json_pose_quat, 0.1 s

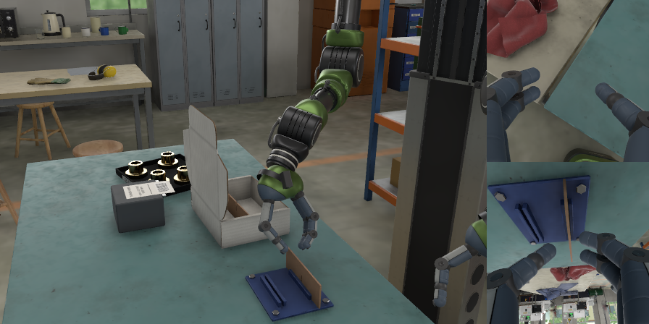R 528 66 80, 16 54 -83, -96 29 1, 26, tips 0 -22 145, 12 21 147, -12 21 146. L 479 388 98, 69 9 -72, 17 -99 4, 62, tips 0 40 145, 12 -39 147, -12 -39 147. Base. Camera 1099 670 562, -56 -75 -36, -80 60 -1
{"right": {"position": [0.528, 0.066, 0.080], "rotation": [0.233, -0.567, 0.770, 0.178], "gripper": 0.026, "thumb": [0.000, -0.022, 0.145], "index": [0.012, 0.021, 0.147], "middle": [-0.012, 0.021, 0.146]}, "left": {"position": [0.479, 0.388, 0.098], "rotation": [0.012, -0.922, -0.085, -0.377], "gripper": 0.062, "thumb": [0.000, 0.040, 0.145], "index": [0.012, -0.039, 0.147], "middle": [-0.012, -0.039, 0.147]}, "base": [0.000, 0.000, 0.000]}

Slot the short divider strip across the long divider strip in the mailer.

{"right": {"position": [0.530, 0.075, 0.080], "rotation": [0.238, -0.565, 0.769, 0.179]}, "left": {"position": [0.478, 0.388, 0.099], "thumb": [0.000, 0.040, 0.146]}}
